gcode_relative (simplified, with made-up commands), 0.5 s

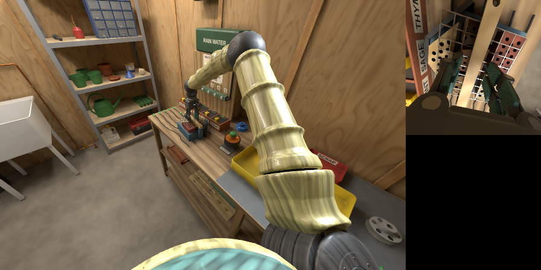R 916 -445 122, 3 -1 -100, -2 100 -1, 49. Base. Head -31 39. Camera 124 -46 682, 66 -40 -63, -52 -85 0

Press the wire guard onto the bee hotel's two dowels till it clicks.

G91 G1 X0.1 Y0.3 Z74.4 A0.0 B0.0 C0.0 S48.5
